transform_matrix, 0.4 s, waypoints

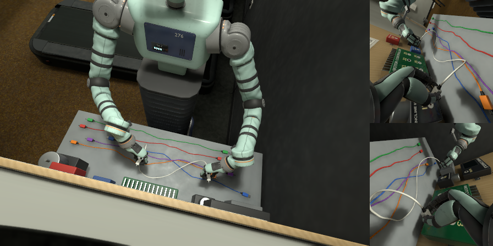R 469 -29 132, 33 -8 -94, 22 98 -1, 10, tips 13 29 105, 19 52 106, 6 51 106. L 464 283 125, 34 8 -94, -22 98 1, 11, tips 13 -28 104, 20 -51 106, 6 -51 105. Base. Camera 625 134 960, -42 -1 -91, -21 97 9
right matrix: -0.919 0.215 0.329 0.469 0.198 0.976 -0.085 -0.029 -0.340 -0.013 -0.940 0.132; gripper: 0.010; thumb: 0.013 0.029 0.105; index: 0.019 0.052 0.106; middle: 0.006 0.051 0.106
left matrix: -0.916 -0.219 0.336 0.464 -0.204 0.976 0.081 0.283 -0.346 0.006 -0.938 0.125; gripper: 0.011; thumb: 0.013 -0.028 0.104; index: 0.020 -0.051 0.106; middle: 0.006 -0.051 0.105
base: 0.000 0.000 0.000

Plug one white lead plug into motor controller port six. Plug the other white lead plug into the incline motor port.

right matrix: -0.951 0.011 0.308 0.509 0.012 1.000 -0.001 0.000 -0.308 0.003 -0.951 0.102; gripper: 0.000; thumb: 0.016 0.050 0.096; index: 0.018 0.041 0.102; middle: 0.005 0.041 0.101
left matrix: -0.947 -0.028 0.320 0.503 -0.027 1.000 0.008 0.280 -0.320 -0.001 -0.947 0.094; gripper: 0.000; thumb: 0.015 -0.047 0.097; index: 0.019 -0.041 0.102; middle: 0.005 -0.043 0.101
